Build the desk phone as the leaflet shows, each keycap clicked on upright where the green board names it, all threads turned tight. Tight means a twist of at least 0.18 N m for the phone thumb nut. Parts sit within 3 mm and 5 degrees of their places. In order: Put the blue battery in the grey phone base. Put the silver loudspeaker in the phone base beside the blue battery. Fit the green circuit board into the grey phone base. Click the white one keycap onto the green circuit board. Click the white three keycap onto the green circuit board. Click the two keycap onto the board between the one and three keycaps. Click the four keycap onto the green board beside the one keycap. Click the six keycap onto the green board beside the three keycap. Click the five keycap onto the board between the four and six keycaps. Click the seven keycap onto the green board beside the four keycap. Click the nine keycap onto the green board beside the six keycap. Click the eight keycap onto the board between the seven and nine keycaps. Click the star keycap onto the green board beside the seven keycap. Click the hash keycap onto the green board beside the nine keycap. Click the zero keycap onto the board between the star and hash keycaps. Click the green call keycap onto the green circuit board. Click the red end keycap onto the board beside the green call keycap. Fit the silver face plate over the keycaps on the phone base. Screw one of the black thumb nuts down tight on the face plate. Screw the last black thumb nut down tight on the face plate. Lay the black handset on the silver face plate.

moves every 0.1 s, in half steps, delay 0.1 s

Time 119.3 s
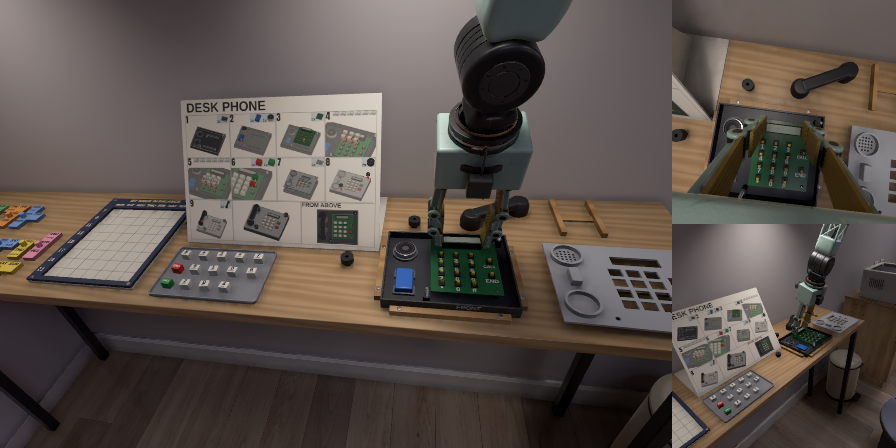C537 R547620383505596526598500481069e560429319

R500504500
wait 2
R500502500500500500510
R500502500500500500508
hold
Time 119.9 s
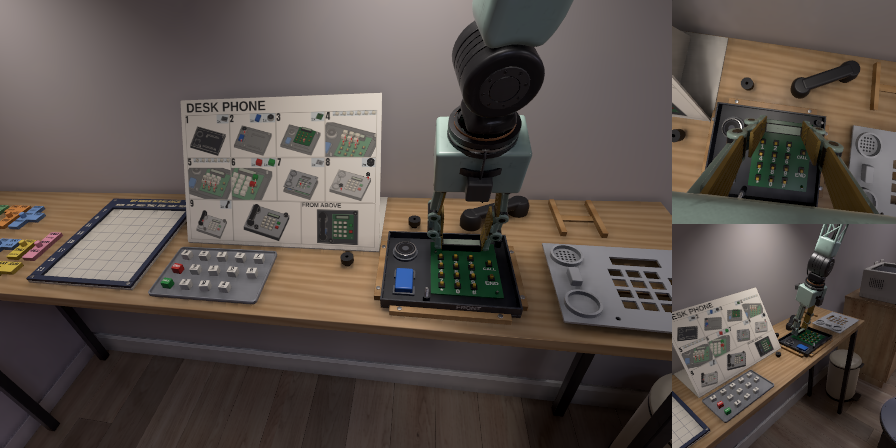C537 R547620383505596526598500481069e560430319

R500502500
R500498500
R500484500
R497470501
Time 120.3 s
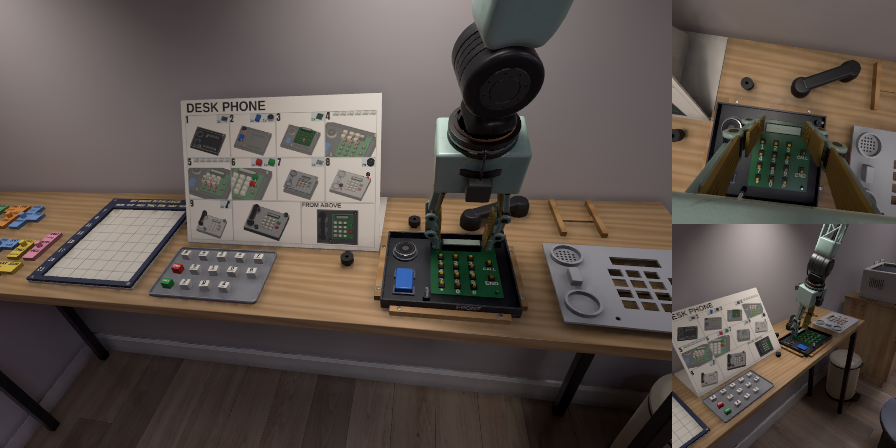C537 R547621383505596526598500481077e560430319

R484458500
R468456500498500499500
R453460498496500500460
R429474498495498501460
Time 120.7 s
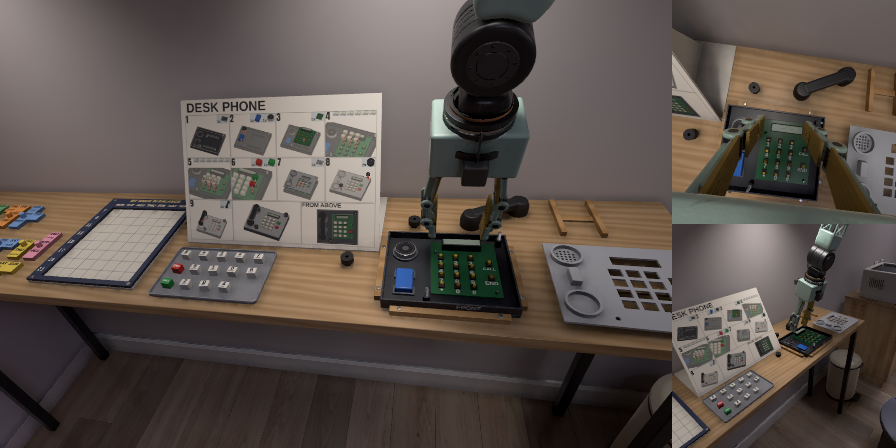C537 R544613383505596526598500481077e560425314

R405492500493496500460
R389502500493496500500
R387502499492496502461
R392500500494496503500
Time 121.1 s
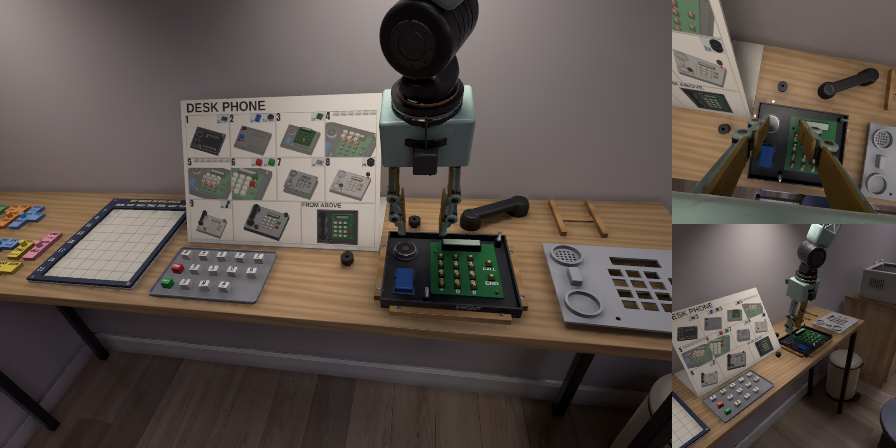C537 R525610383505597522598499482051e550426311

R391502501494496503500
R389502500493496505500
R389500500494496506500
R391502501494496506500
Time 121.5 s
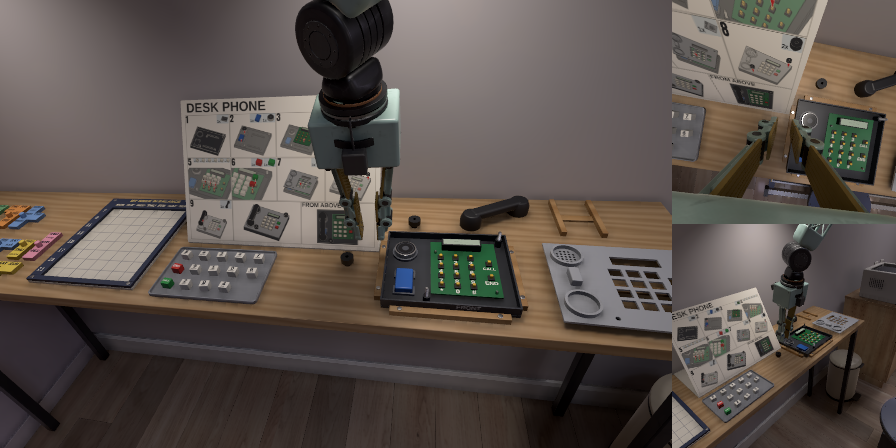C537 R502610383504599516599498485026e538432310

R389500500494496503500
R391502501494496503500
R389502500494496506500
R392502500494496506500
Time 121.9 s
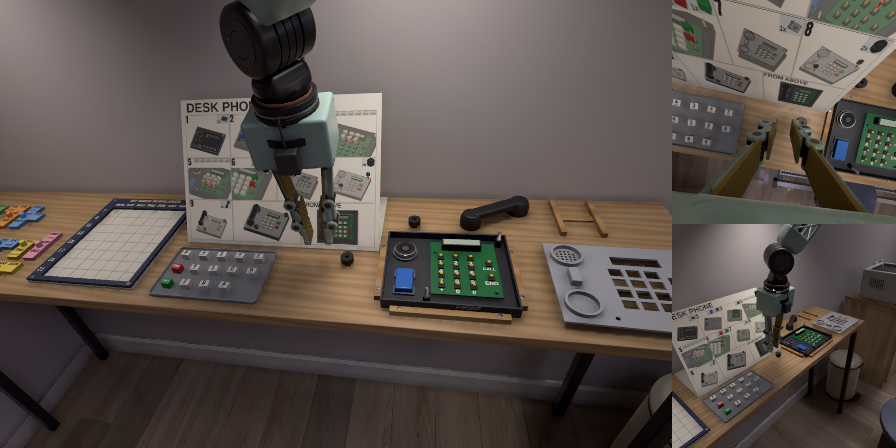C537 R478609383503599511599498487026e526440309

R391500501494496506500
R389502500494496503500
R392502502494496503500
R390502503495496504500
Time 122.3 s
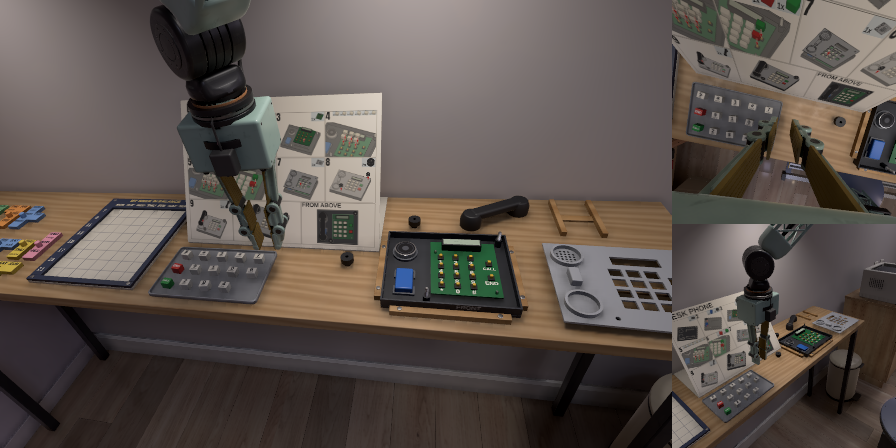C537 R455609382502600506599498490026e515451309

R394506503494496506500
R407524501495496504500
R427542502495498504500
R457544503
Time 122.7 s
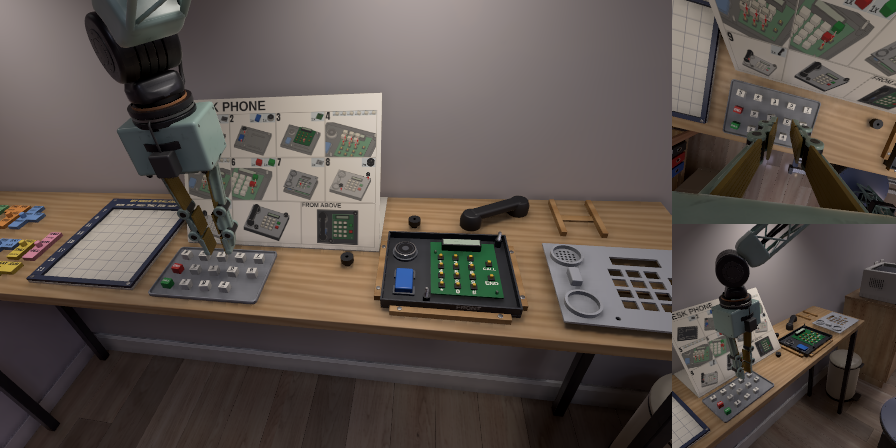C537 R433611382502600501600498493026e503467310

R485534505
R502518504
R503508502502500504500
hold
